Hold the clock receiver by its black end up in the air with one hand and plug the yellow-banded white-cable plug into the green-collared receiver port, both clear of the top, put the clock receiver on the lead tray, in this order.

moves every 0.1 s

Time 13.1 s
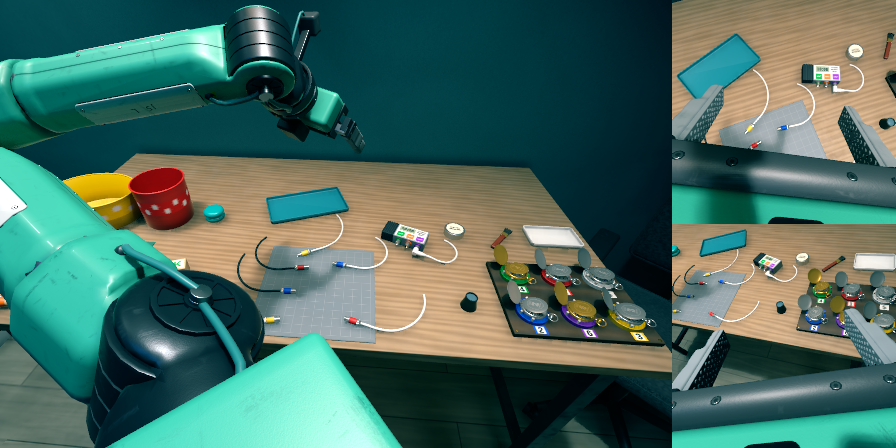C538 R605559300473548584596503529110e624608199 L499554387533570564583510446110e390533341

R500499498 L500499498500500500460
L498503499500501500460
L495510501499502501460
L490522503497505502460
L484536505495508503476
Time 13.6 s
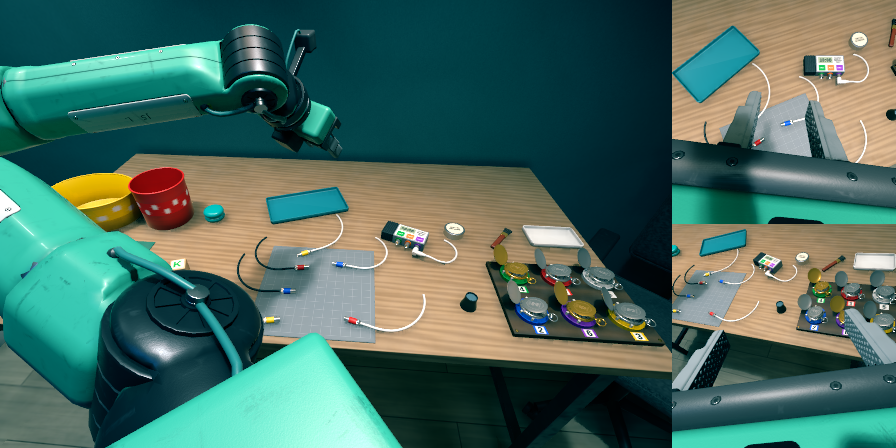C538 R605559300473548583596503529110e624608199 L496562389535573559580510441040e387533337

R499499499 L481544506494509504500
L480547507493509504500
L479548507493510504500
L479549507494510504500
L479548507494510504500e500501498
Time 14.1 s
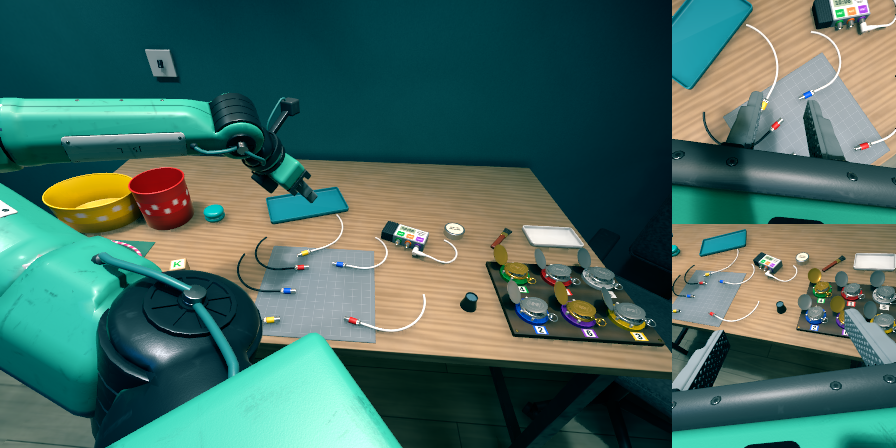C538 R605559300473548583596503529110e624608199 L485590394539582543566508426040e382532327

L480548507493510505500e500504504
L483549508493510505500
L486550508494510504500
L491549507494510504500
L498547506494509505500
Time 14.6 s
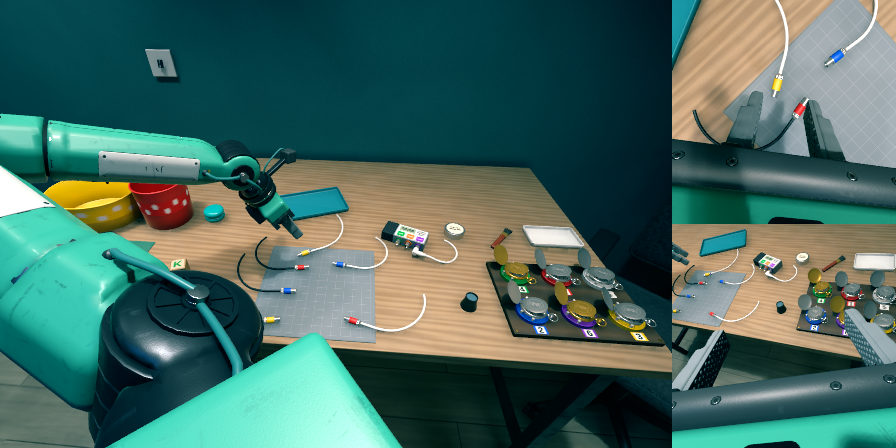C538 R605559300473548583596503529110e625608199 L478618399538589524550502414040e385535333

L503539505495507504500e515513529
L505525503497505502500e510512520
L504511500499503501500
L501503499
hold
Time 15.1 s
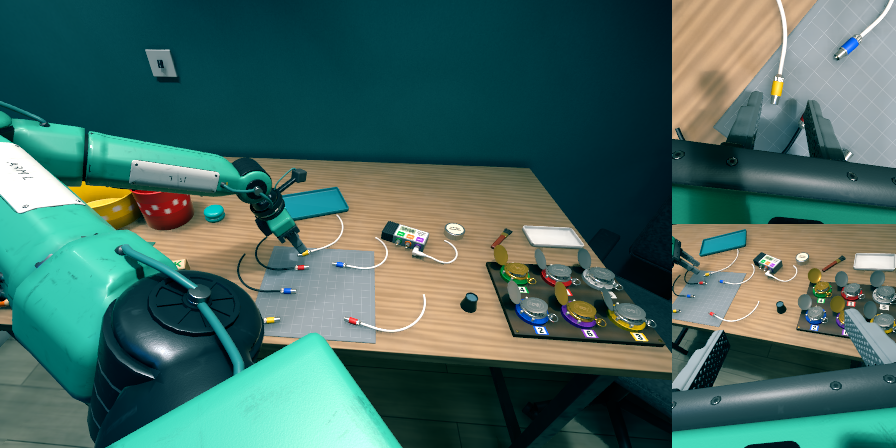C538 R605559300473548583596503529110e624608199 L480628401537591518544500410040e390539343

hold
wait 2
L500498498
L500497497
hold
L499498499
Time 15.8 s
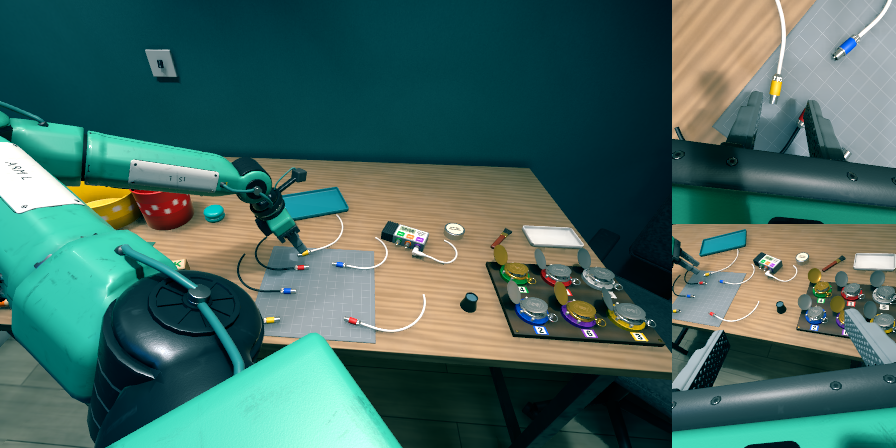C538 R605559300473548583596503529110e624608199 L481628401537591518544500410040e390539342

hold
hold
L501502501500500500488
L503507504
L505514507499501500500
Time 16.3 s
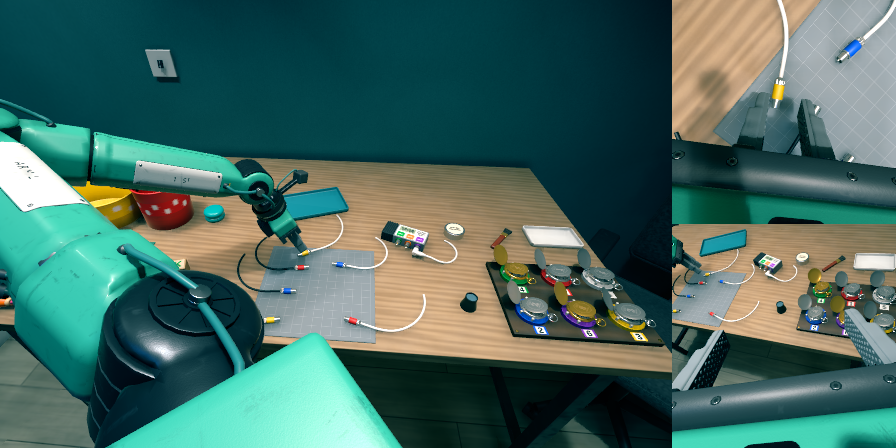C538 R605559300473548583596503529110e624608199 L481631402537591518544500410028e391539344

L507519508499502500500
L507518506
L506514503
L504508501
L501504500
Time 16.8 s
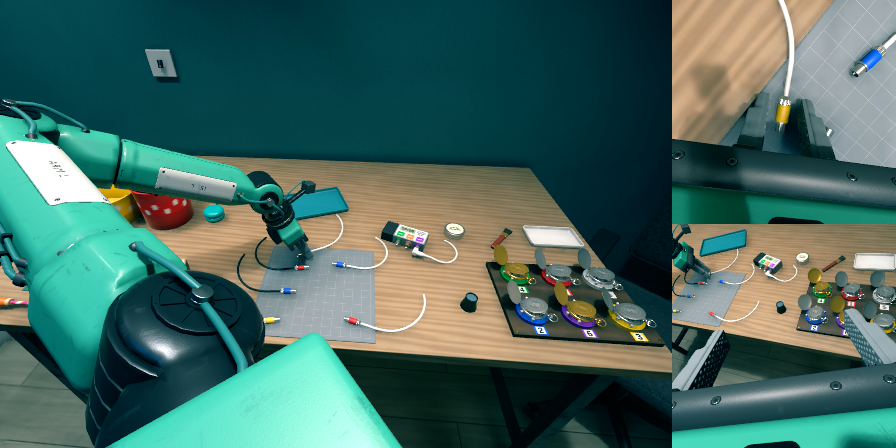C538 R605559300473548583596503529110e624608199 L485639405537591516542499409028e395543351

hold
L500499499
L500499499500500500472
hold
hold
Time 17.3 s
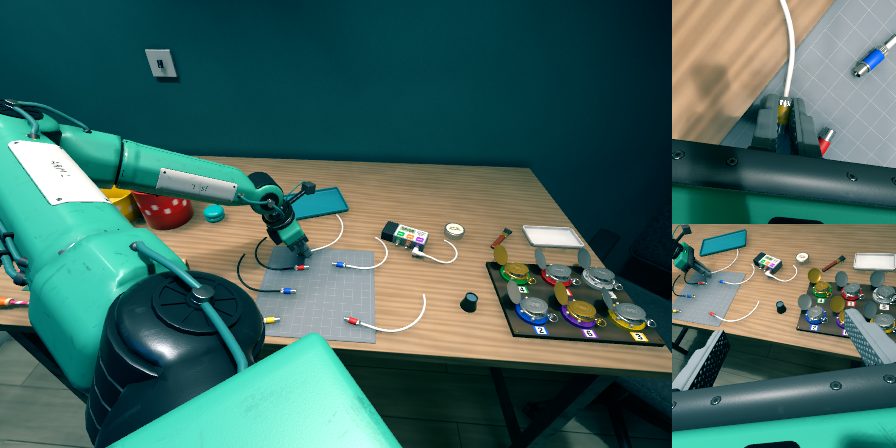C538 R605559300473548583596503529110e624608199 L485639405537592516543499410012e396543351

hold
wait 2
L500490499501501500500
L500480499
L500466499501500500500e490498488
L500455499
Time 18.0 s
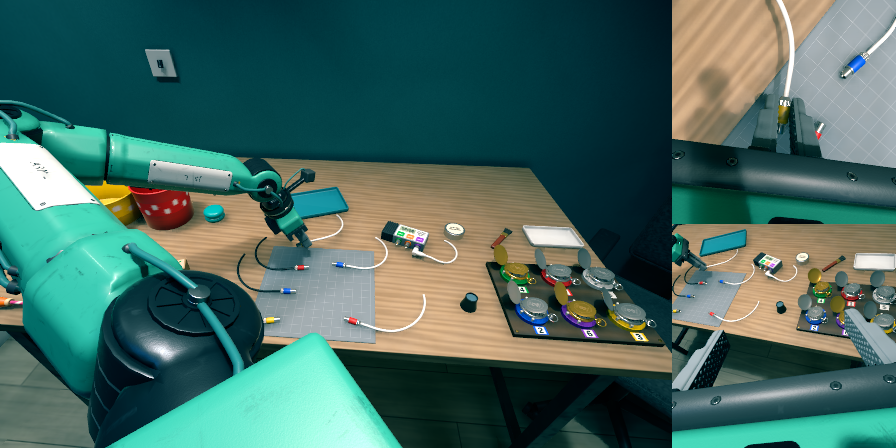C538 R605559300473548583596503529110e624608199 L485628405537591517542500409012e393542348

L501448499500501500500
L503446498500503500500
L509451495500509500500e498503497
L515458491500515500500e502507504
L521468487500518500500e507508511
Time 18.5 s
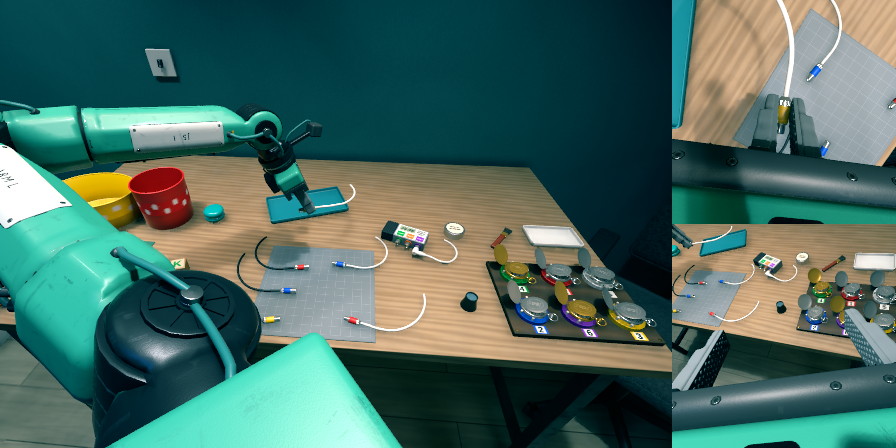C538 R605559300473548583596503529110e625608199 L489602402539591511526501403012e390541344

L526477484500519500500e511510517
L530486483500519500500
L533492481500519500500
L533497480499519500500
L532499481499519500500
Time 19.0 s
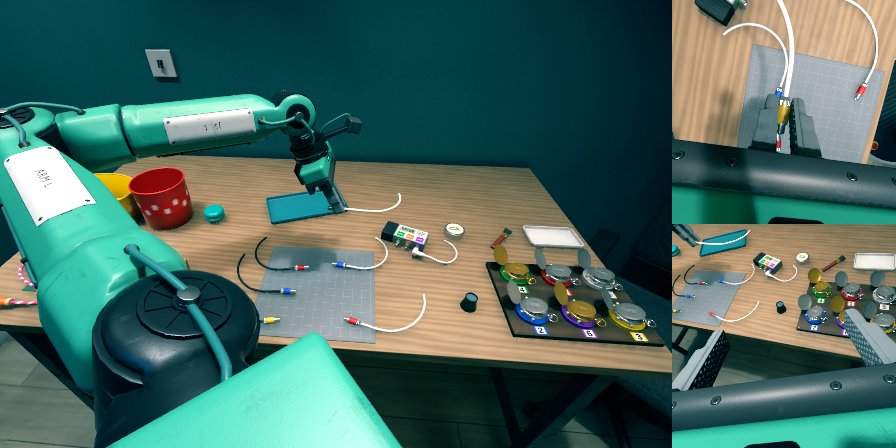C538 R605559300473548583596503529110e624608199 L506597393540592496489500401012e398547354

L532500481500519500500
L532500481500519499500
L532500480500519499500
L532500480500519500500
L532500481500519500500
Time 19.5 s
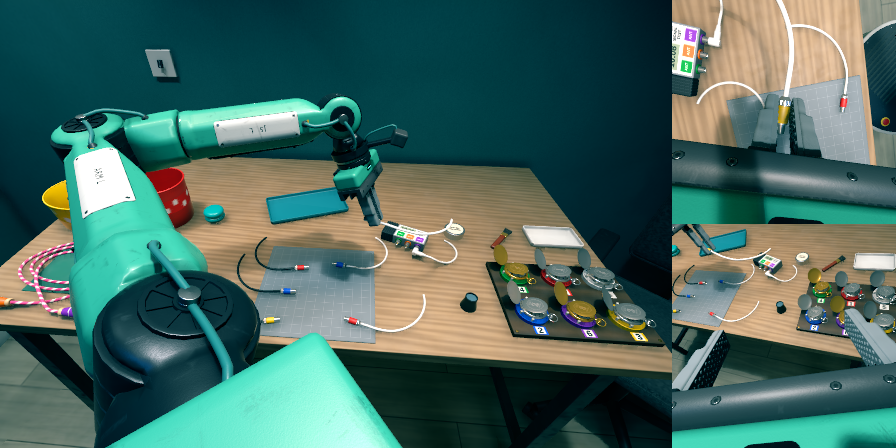C538 R605559300473548583596503529110e624608199 L524598382536591482454500411012e412553367

L531500481500518500500
L531500481500518500500
L531501481500519500500
L531503481500519500500
L530505481500519500500
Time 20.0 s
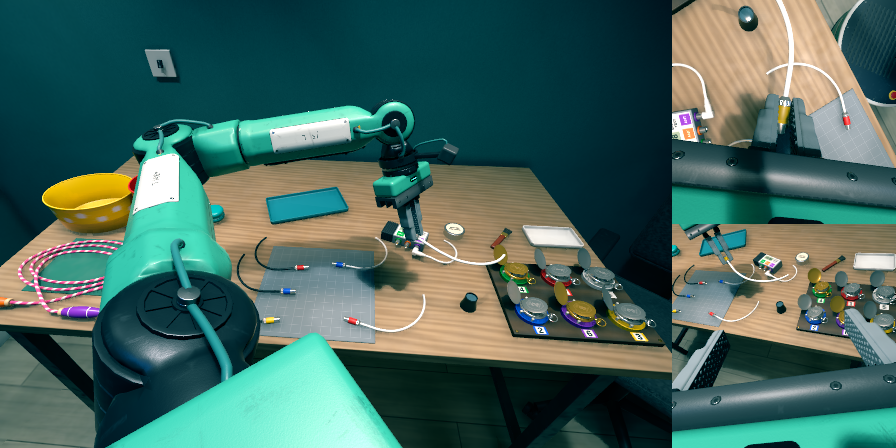C538 R604559300473548583596503529110e624608199 L542599372527591470425500434012e432562379

L530508482500519500500e542511514
L529511483500518500500e540512511
L526513484500518499500e539514508
L522516485500517499500e535511506
L515513489500512500500e526507504
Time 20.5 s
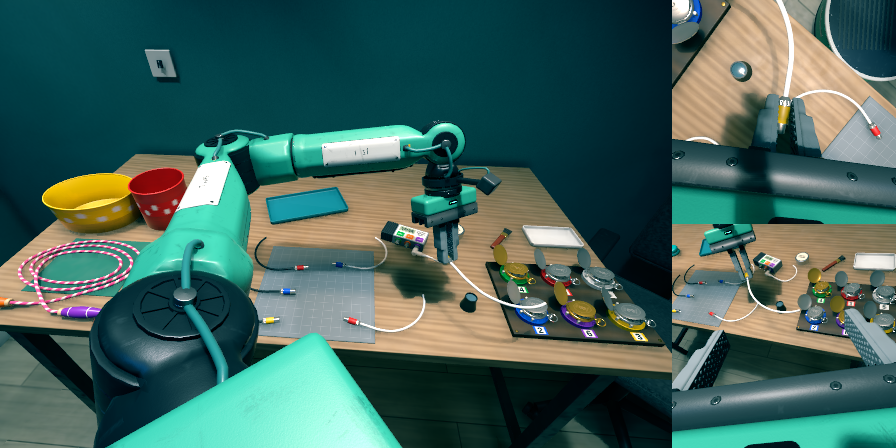C538 R604559300473548583596503529110e624607199 L556607364515591462407500462012e453568384

L509507493500507500500e517506502
L504503496
L501500498501501500500
hold
hold
hold
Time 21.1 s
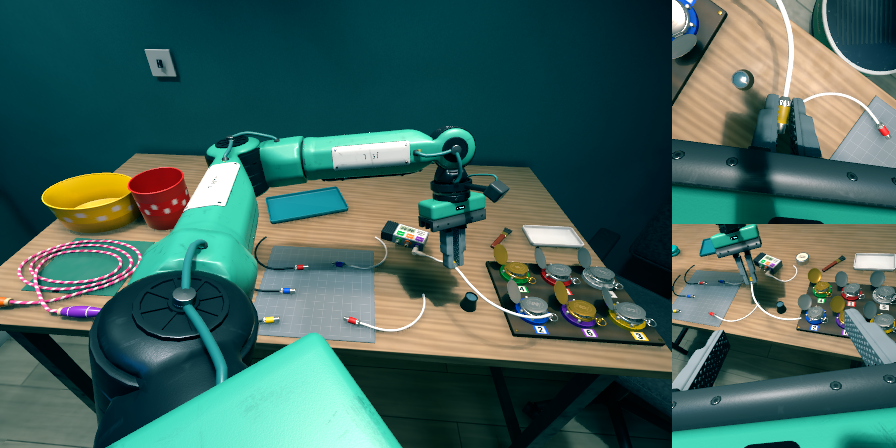C538 R604559300473548583596503529110e624607199 L558608363513592462406500467012e457570385

L500505499
L499512498
L499523498
L500533498
L500539498
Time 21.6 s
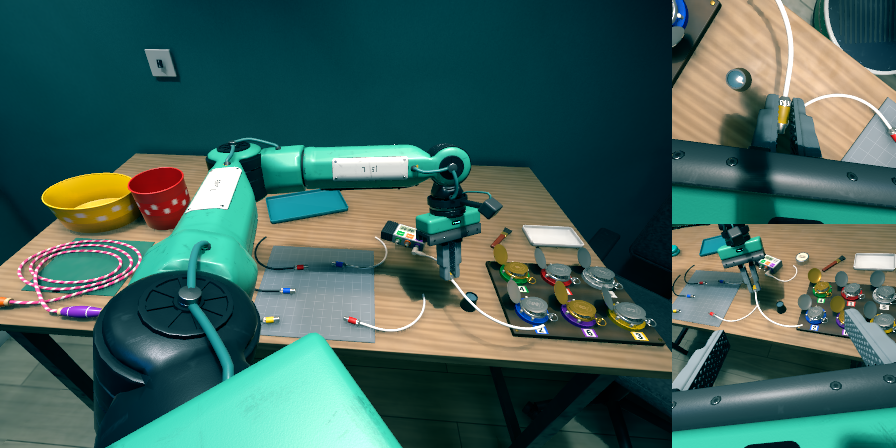C538 R604559300473548583596503529110e624607199 L558618363513592462406500466012e456573384

L499540498499500500500
L499536498
L500531498
L500522498
L500513498
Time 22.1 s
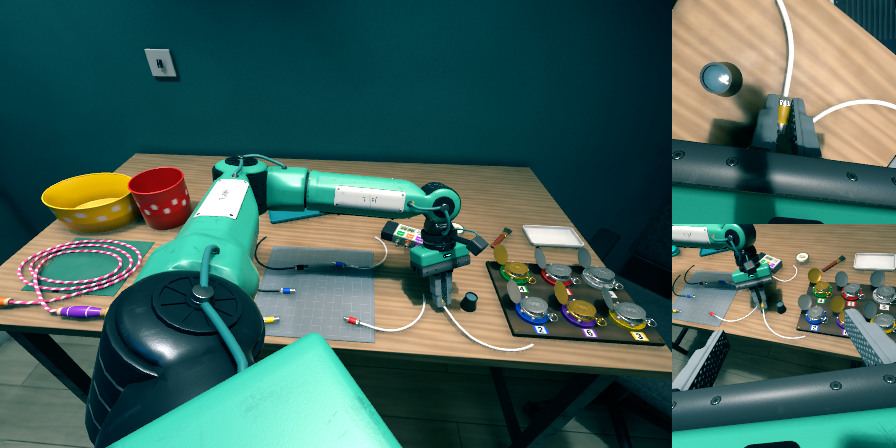C538 R604559300473548583596503529110e624607199 L558636363513591461406499466012e457579383

L499506499
L499502499
L500501500
L500501500500500500511
hold
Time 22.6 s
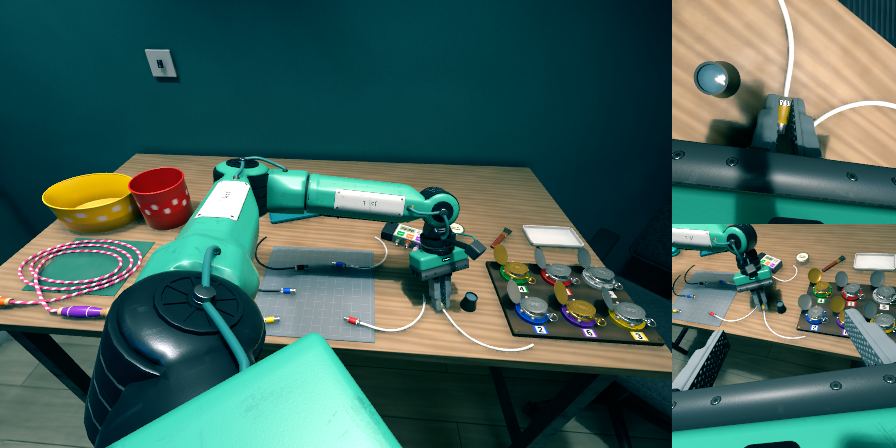C538 R604559300473548583596503529110e624607199 L558639363513591461406500466012e457580383

hold
L500501499
hold
hold
R496504503499500500460 L499494502
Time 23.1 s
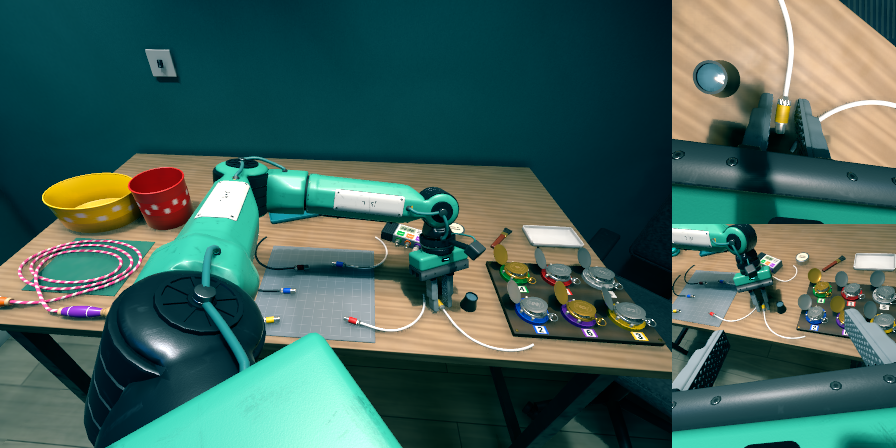C538 R604559300473548583596503529110e624607199 L558639363514591461406500466022e457580383

R491511509498500499460 L498486506
R484520518496499498460 L494474514500499500500
R477527525494499497460 L490465522500497500500
R474531529492500497500 L486467531500492499500
R473533530492500497500 L482473537500487499540
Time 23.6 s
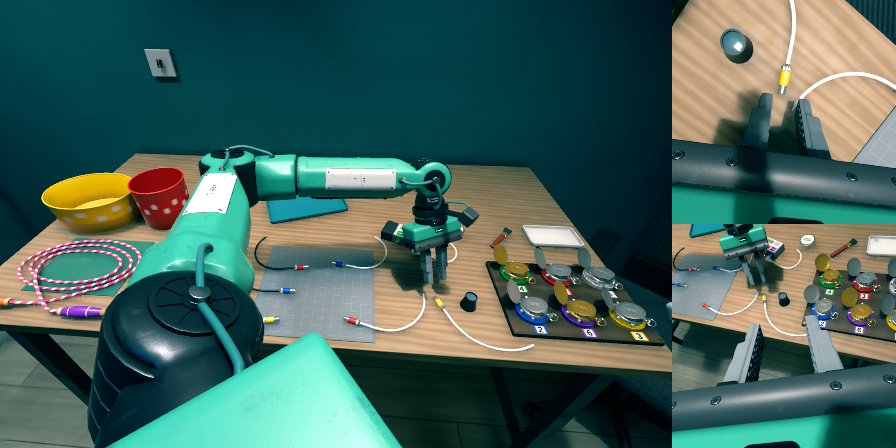C538 R595571311474557578595502530040e621609207 L554626373517591462408500461023e451574383

R473534530492499497500e487505527 L479480542499485499540
R474534530492499497500e485505528 L478485544499485499540
R473534530492499496500 L477489545499485499535
R473534530492499496500 L477491545499484499500
R474533530493499497500 L477492544499484499500
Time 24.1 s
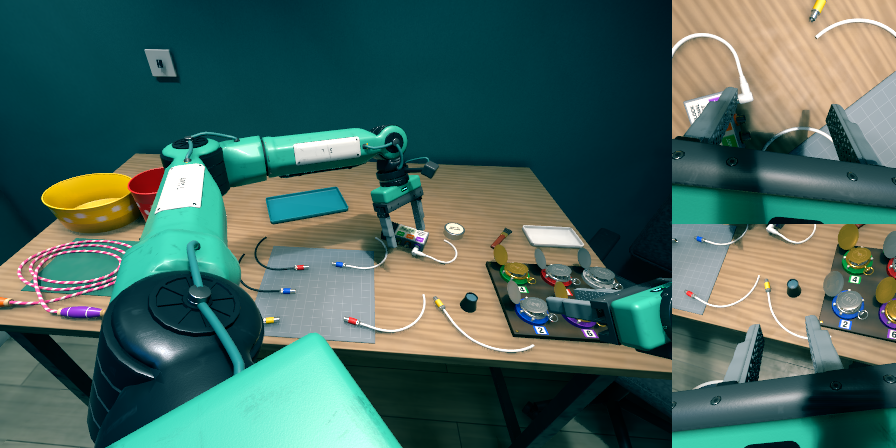C538 R580591329477570567595501531040e614610222 L542618398529589466424501436085e439568380

R474533529493500497500 L477493545499485499500
R473534529492500497500 L478495546500485499500
R474534530492499497500e478500531 L480500545500485499500
R476535530492499497500 L488513536500485499500e502500501
R478537528493499497500 L498524524500486499500
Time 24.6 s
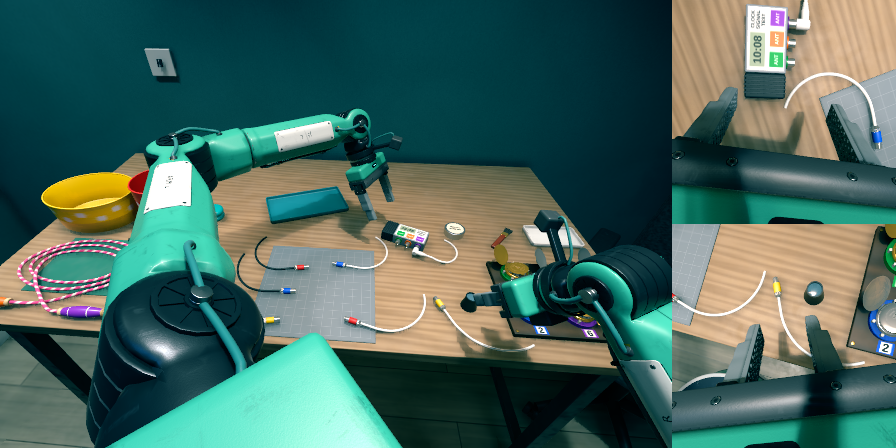C538 R566611347480581555595501533040e604610238 L532619422540588474445500416085e435566379

R481538525493499497500 L505522510500490499500
R486536522493500497500 L506515499500494499500
R491527515495500498500 L504507496
R495517508498500499500
R498508503
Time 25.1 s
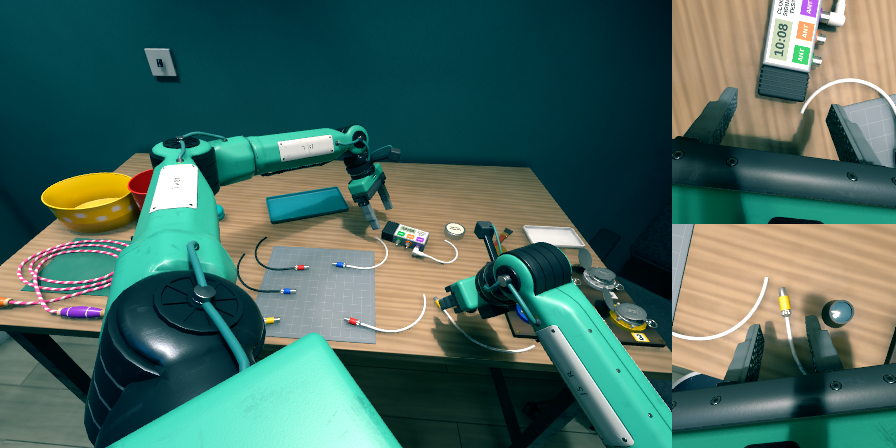C538 R560628357483587546594500533040e595609247 L534627424544587478455500411085e436568379

R500501500500500500500
hold
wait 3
R500498498
R500498497
hold
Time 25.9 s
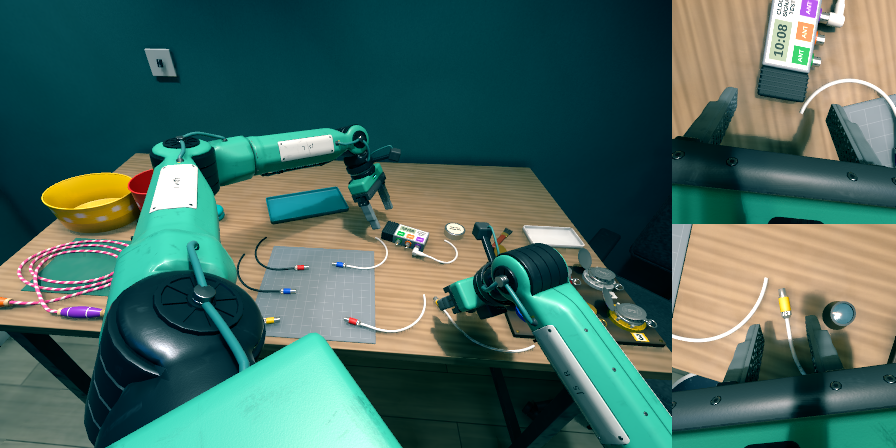C538 R560629357483587546594500533040e595609247 L534627424544587478454500411085e436568379

hold
hold
R499502501500500500488 L502501498500500500489
R499507504500499499500 L505505497
R498514508 L508512496500500501500
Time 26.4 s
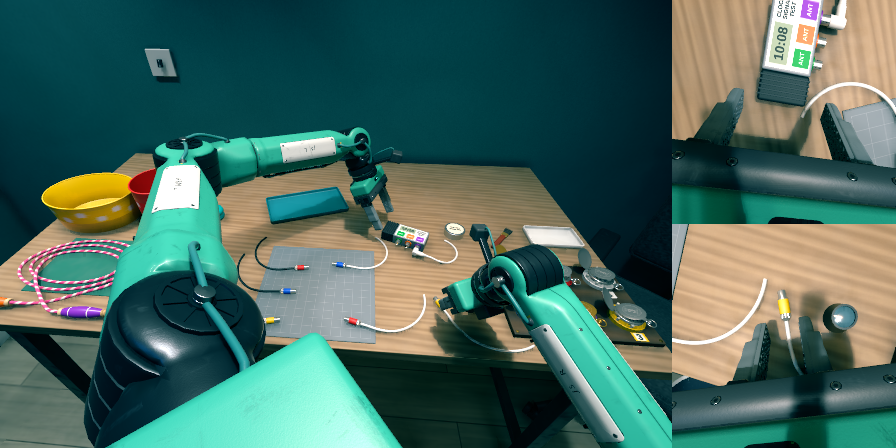C538 R559632359484588545594500534028e594609248 L535629424543587478454500411074e437568379

R497519510500499500500e487505507 L511516495500501501500
R496517509500499500500 L509515495
R496513507 L506511495
R498508503 L503506496
R499504501 L502502498
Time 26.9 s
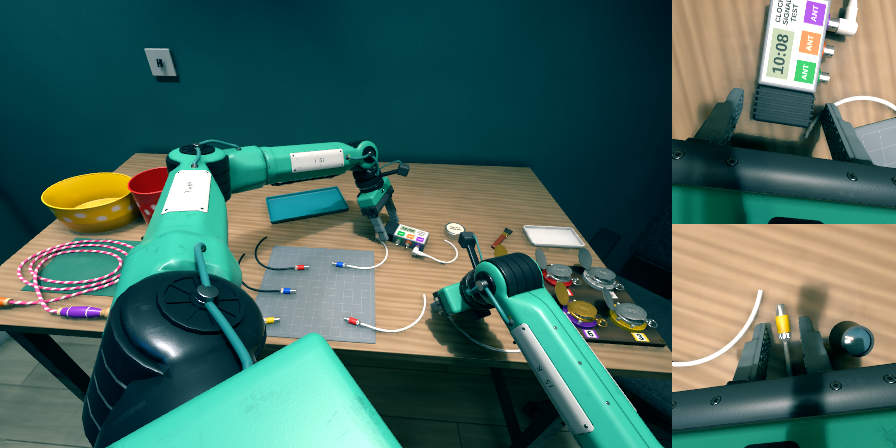C538 R558640363483588545594500535028e589611250 L539636422542588477454500411074e440571380

R499500500 L501500499
hold
R500499499500500500472 L499499499500500500462
hold
hold
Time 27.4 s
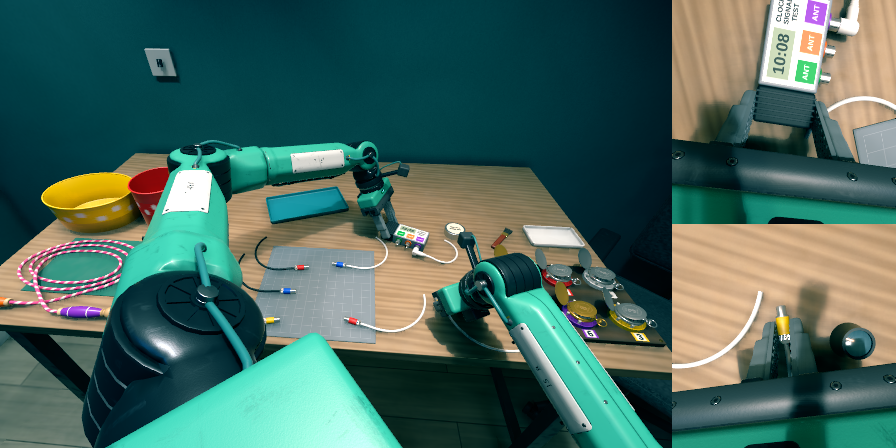C538 R558640364483588545594500535012e589611250 L539637422542588477454499411051e441572380

hold
L500498498
hold
L500498499
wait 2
R500493498 L500491499
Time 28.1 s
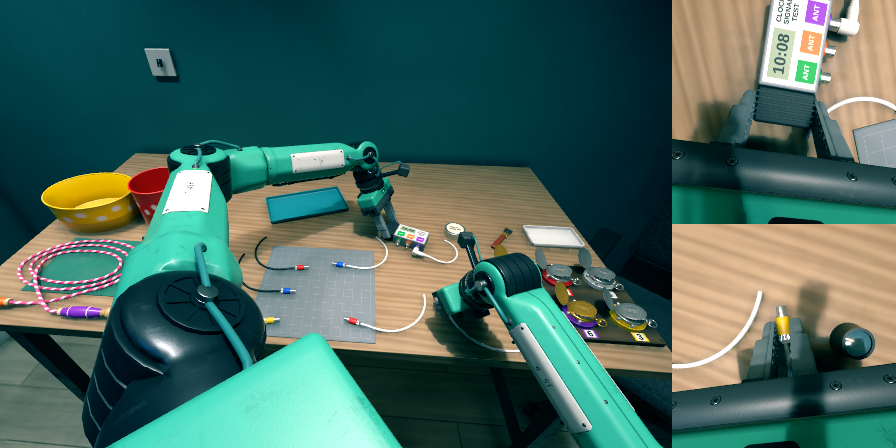C538 R558640364483588545594500535011e589611250 L539636422542588477454499411051e441572380

R500485498 L500482499
R499474499 L500468498
R499464499 L500456498500499499500
R499458498500501503500 L500449497501495499500
R499454498500502506500e502485509 L501448495501492498500
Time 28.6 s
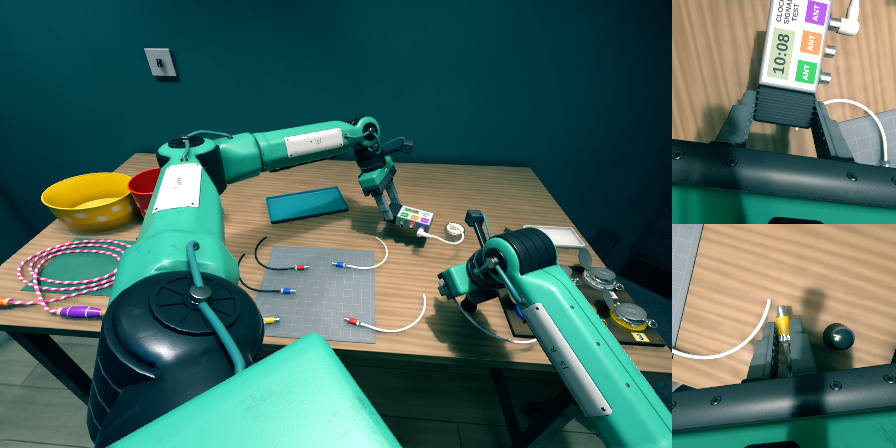C538 R558625363482587545594501534011e592604253 L539618422544588480457500410051e437567380

R499452495500503509500e502487507 L503449487501489498500
R500453492499505511500e509483503 L504453479501487498500
R502454487499505512500e516481499 L505459469502487497500
R503456482499505512500 L506467460502487497500
R503459476500505513500 L506475455501487497500
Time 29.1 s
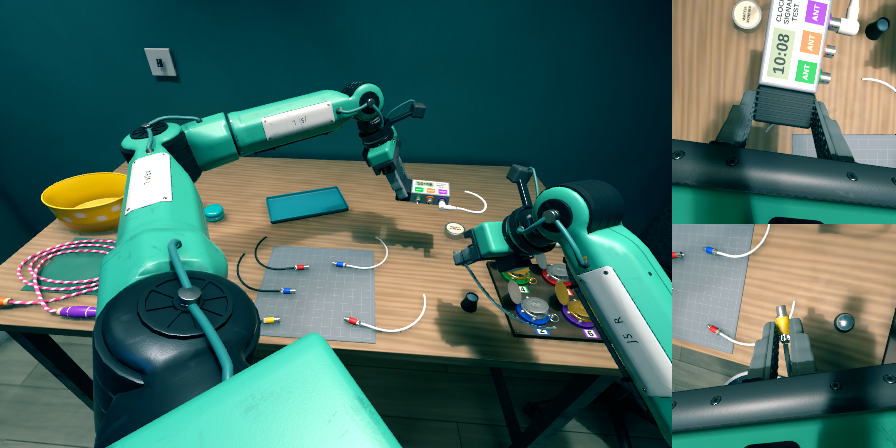C538 R558602359470584546594519527011e598597253 L541597411549587492477505403051e428560376

R504462472500505513500 L506480452501486497500
R505464470499505513500 L507482451501486497500
R504467473499504512500 L506482451502487497500
R497481494500503508500 L506483454502488497500
R490495517500502505500 L505485458501489497500
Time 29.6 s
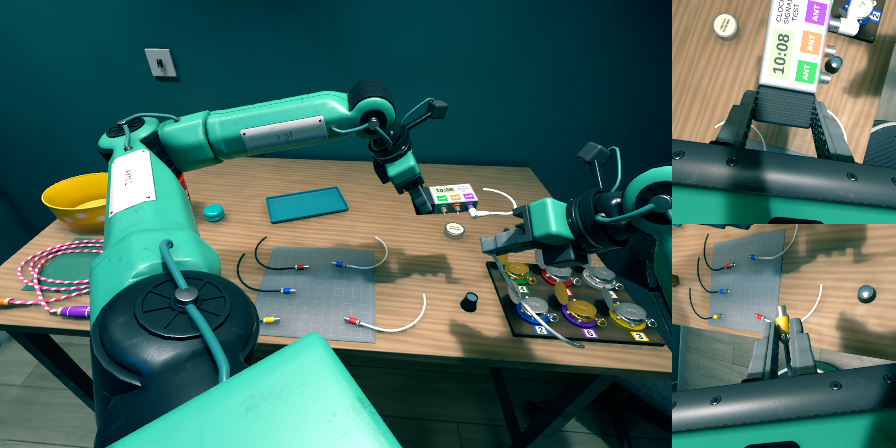C538 R560582347455575549589541518011e602598249 L545586384554584511506509401051e423558375

R488502523 L503490469500491498500
R492504517500500500500 L502493480500494499500
R496503509e500492504 L502495489
R498501503e505491500
Re503495500
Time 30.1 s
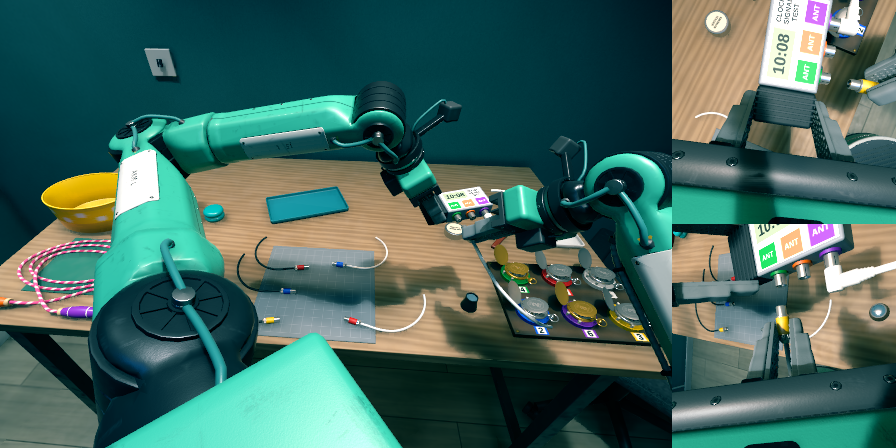C538 R556584356454574549589543518011e600594253 L546583374553583516516509402051e426558376

R499499499
hold
hold
R500499500
R500499502
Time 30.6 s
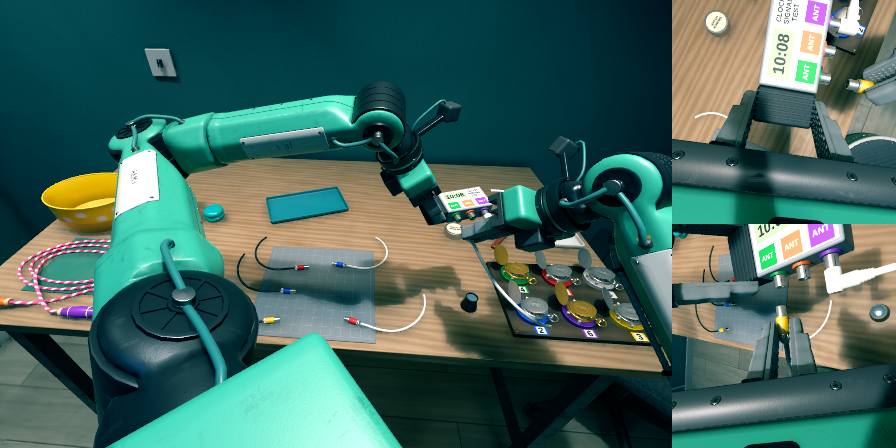C538 R556584356454574549589543518011e600594253 L546583374553583516516509402051e426558376

R500500505501499500500
R500500507
R500500505501499500500
R499499503
hold
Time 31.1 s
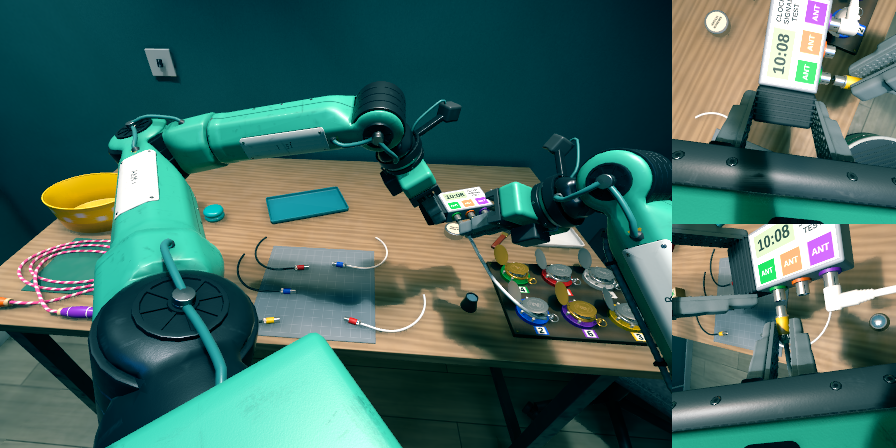C538 R556585359453573549588543520011e599592254 L546583374553583516516509402051e426558375

hold
hold
R500499499
R500499501
R499499502501499500500
R499499502
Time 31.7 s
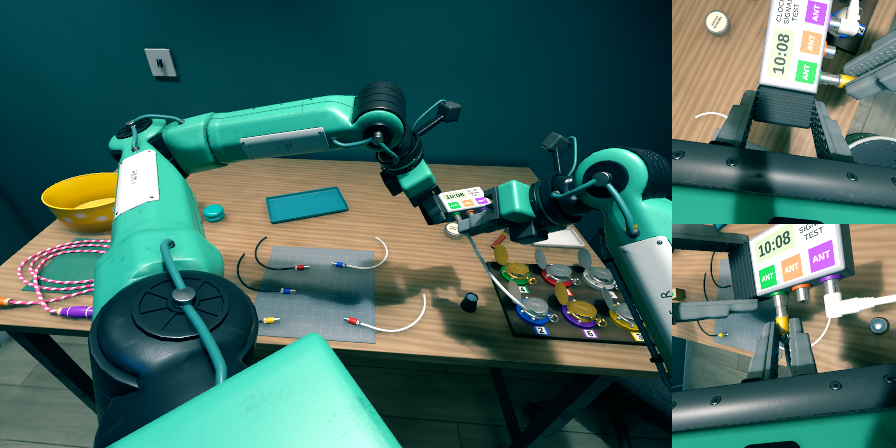C538 R556585361453573549588543520011e598592255 L546583374553583516516509402051e426558376

R499499504
R498498506501499500500e501491503
R498498508502499500500e503488503
R498498509503499500500e500491504
R497498509e497494505
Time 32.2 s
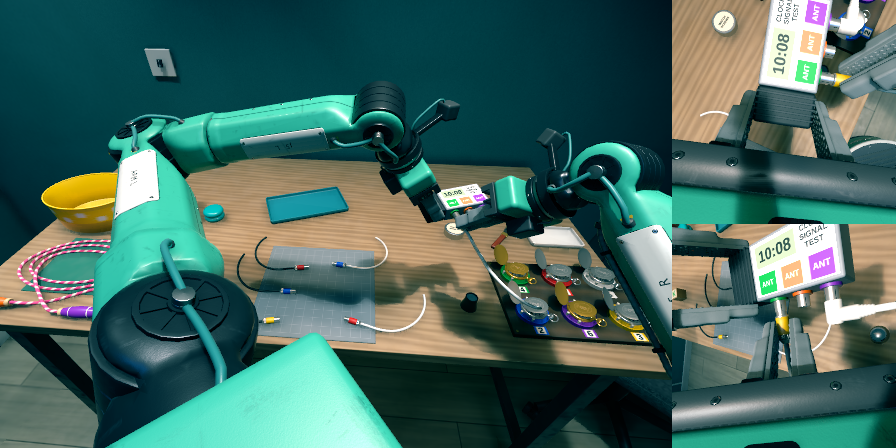C538 R556584364452573549588542523011e599588256 L545583375553583519518511402051e426558376

R497498509
R497498507
R498498504
R499499498
R499499493500503500500
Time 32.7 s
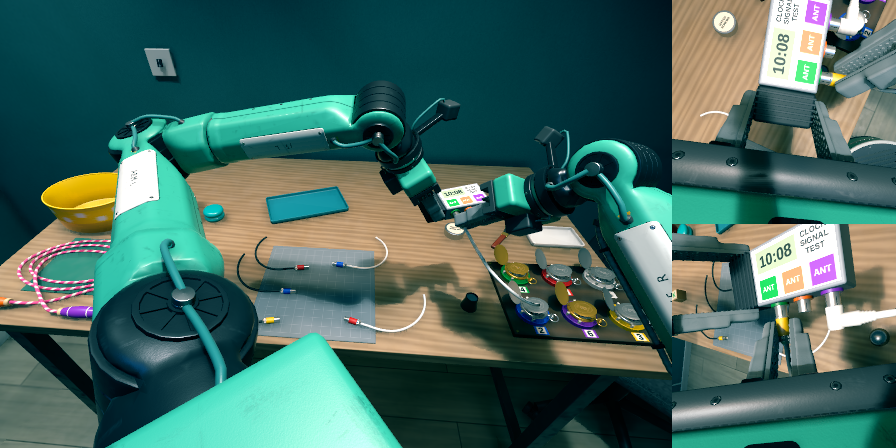C538 R556584364452573549588542522011e599587257 L546583375553583519518511402051e426558375

R500499491499503500500
R500499492499502500500
R500500494
hold
hold
hold
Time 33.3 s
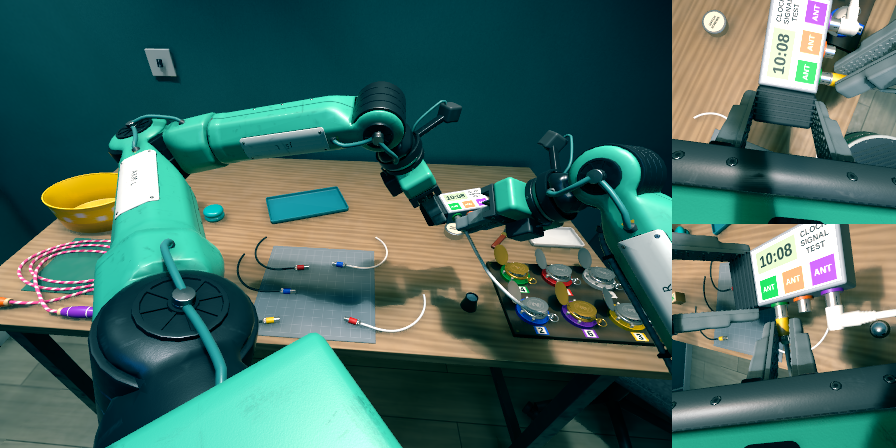C538 R556584362454573550588543519011e600588255 L546583373554583515515509401051e426558376

R500499497499499500510
R500499497499500500507
R500498497500500500500
hold
hold
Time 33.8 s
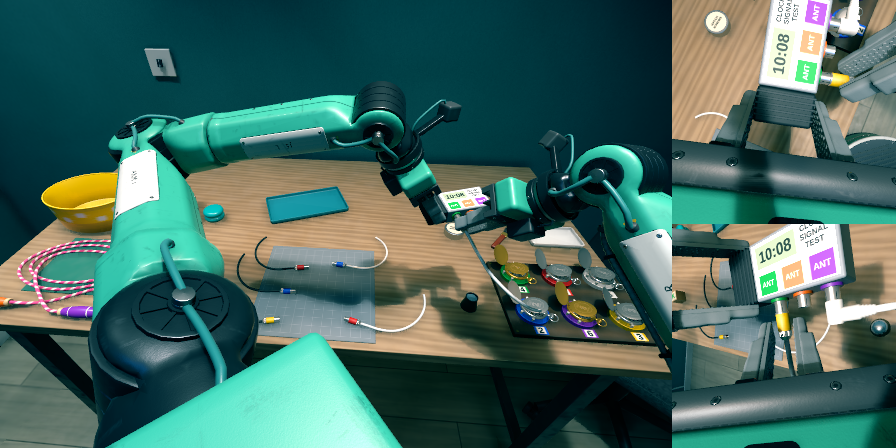C538 R556584362453574549588543519018e600588255 L546583374553583516515509402051e426558376

R501498497
R503495494
R505492491
R508487487
R512482482
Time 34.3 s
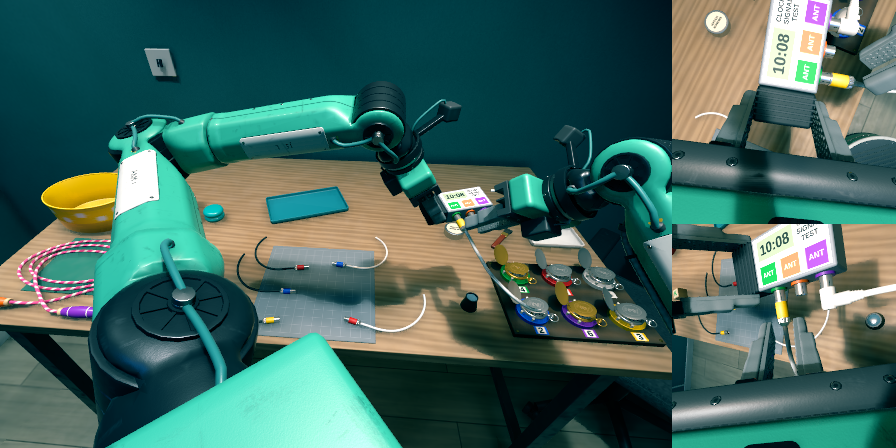C538 R559580358454574549588543520018e603587253 L546583374553583516515509402051e426558375

R515477478
R516474477
R514477481
R509484488
R504491493
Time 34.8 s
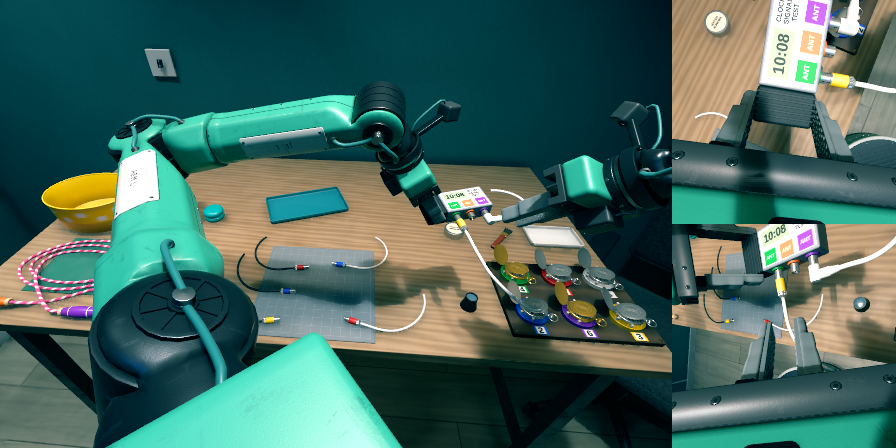C538 R566570349454574549588543519018e610583248 L546583374553583516515509402051e426558376

R501496497e498501502
hold
hold
hold
L495499503
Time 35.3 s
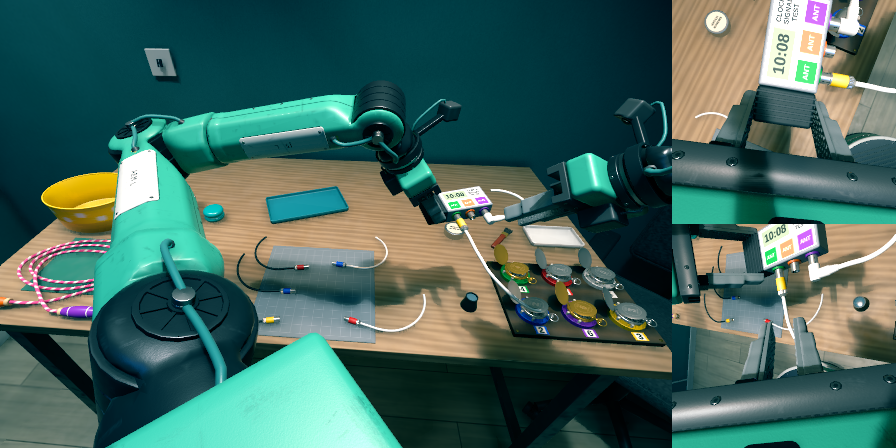C538 R566569349453574549588543519018e610583248 L546583374553583516515509402051e426558376

L488501510500499500500
L478503520499497500500
L470505528498496500500
L465506533499496500500
L463506535499496500500e471489479
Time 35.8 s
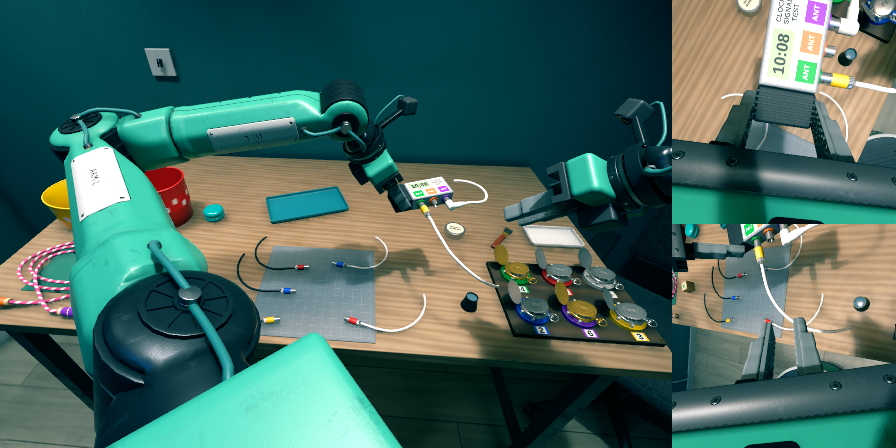C538 R566569349453574549588543520018e610583248 L531586389552584517521507403051e412553367

L463506536499495501500e476493481
L463506536499495501500
L463507536499496501500
L463506536499496500500
L463507536499495500500
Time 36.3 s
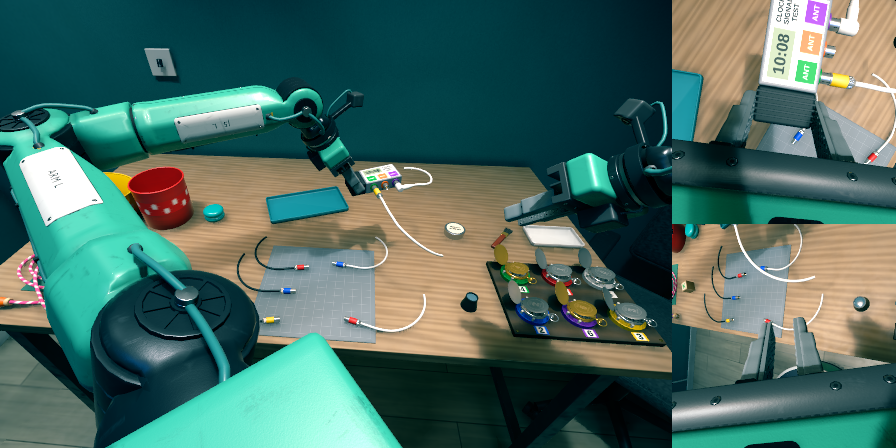C538 R566569349453574549588543520018e610583248 L511591410550585519529504404051e401548357

L463507536499495501500e492499492
L463506535499496501500
L463507535499496501500
L464510535499495501500
L464513535499495501500
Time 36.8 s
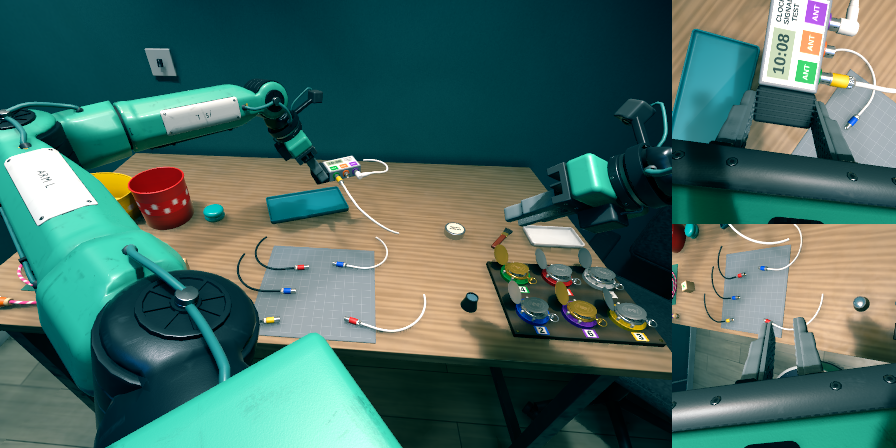C538 R566569349453574549588543519018e610583248 L491597431547586520537502407051e398547354

L465517533499496501500
L467522531499496500500
L470527529499495500500e506507507
L473531526499496501500
L477534521499497501500
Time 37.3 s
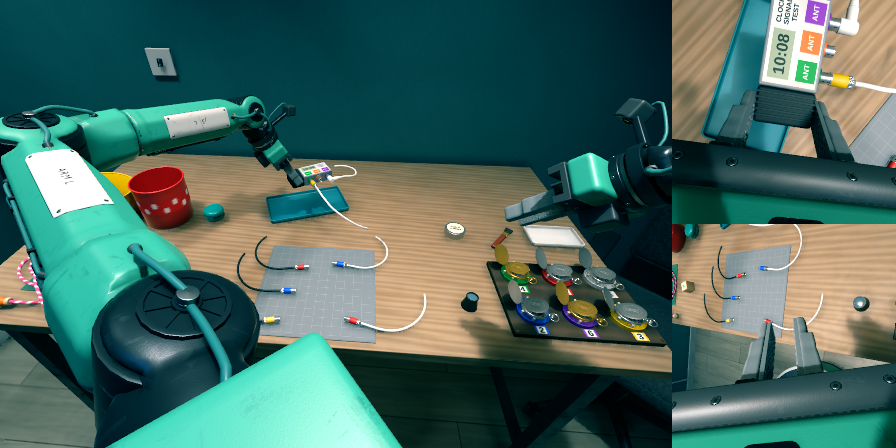C538 R566569349453574549588543519018e610583248 L476610446545587521543500410051e400549356

L480535517
L486526511
L491515507
L496505502
L499500499
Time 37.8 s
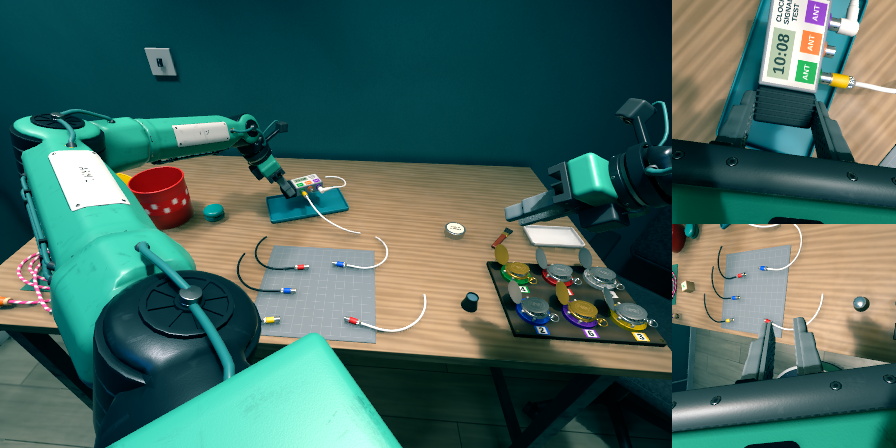C538 R566569348453574549588543519018e610583248 L469623453544587521544500410051e403551359

hold
hold
L500501499
L500505500
L499511501
L498516502
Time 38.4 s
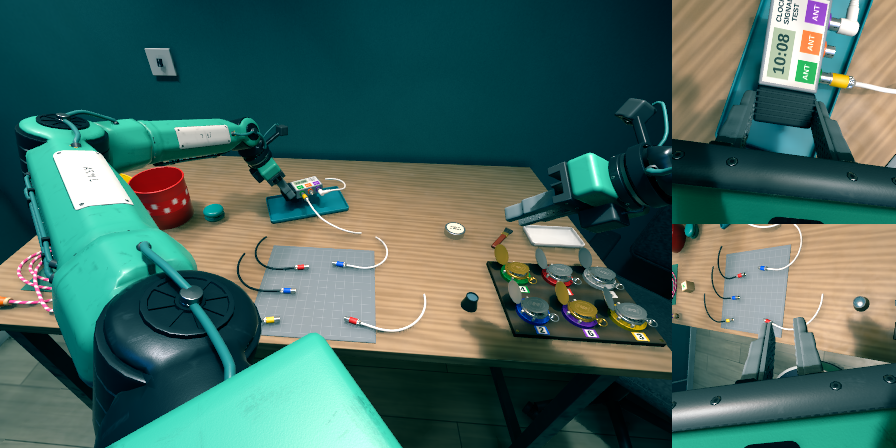C538 R566569348453574549588543519018e610583248 L469626454544587521544500410051e404551361

L499517501
L499516500
L499511499
L499507498
L500503498
